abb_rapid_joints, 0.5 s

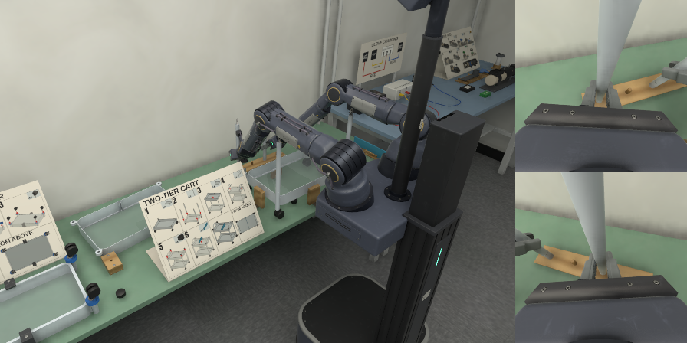R joints -10 88 -17 55 149 12 22, 757 -47 787, 73 26 -63, 33 -94 0, 18. L joints 1 84 -8 57 132 12 23, 760 109 787, 73 -27 -63, -35 -94 0, 18. Torso joints 581. Base. Camera -611 1062 1791, 66 -51 -55, -62 -79 -1
T_ROB_R: MoveAbsJ [-10.4,87.7,-16.9,55.2,149.4,11.6,21.6], vmax, fine, tool0;
T_ROB_R: g_MoveTo 17.6;
T_ROB_L: MoveAbsJ [0.5,83.9,-7.8,56.5,132.3,11.7,23.4], vmax, fine, tool0;
T_ROB_L: g_MoveTo 17.5;
Set_torso [581.5];
Set_base [0.0,0.0,0.0];

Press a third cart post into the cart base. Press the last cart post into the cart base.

T_ROB_R: MoveAbsJ [-10.8,86.1,-16.8,56.6,149.3,11.4,21.7], vmax, fine, tool0;
T_ROB_R: g_MoveTo 1.4;
T_ROB_L: MoveAbsJ [0.3,82.3,-7.5,57.9,131.9,11.3,23.6], vmax, fine, tool0;
T_ROB_L: g_MoveTo 0.0;
